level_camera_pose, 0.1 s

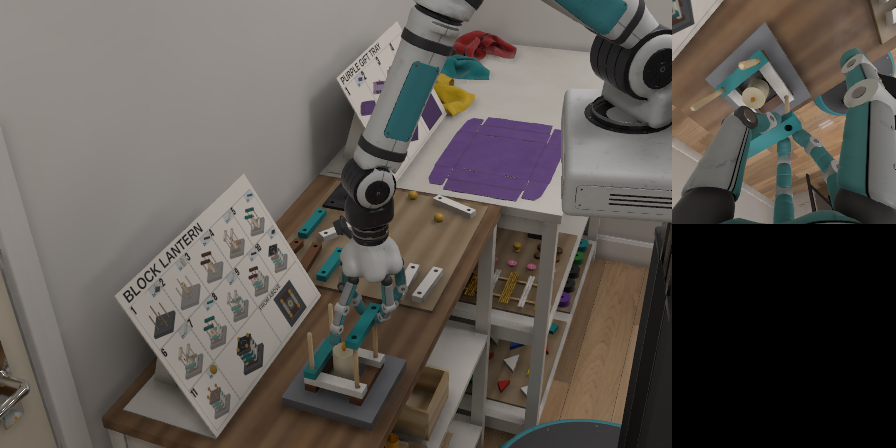R 18 911 1155, 0 100 0, 91 0 -40, 21, tips 0 -19 147, 93 -30 143, 11 15 146, -11 15 147, -93 -30 143. Base. Camera 1074, -3 54 84, 100 5 0
R505728539500600500591500460021t500500500i500500500m500500500r500500500l500500500 B500500500

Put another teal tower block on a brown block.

R505732539500600500591500460007t500507497i501499500m499496499r500495499
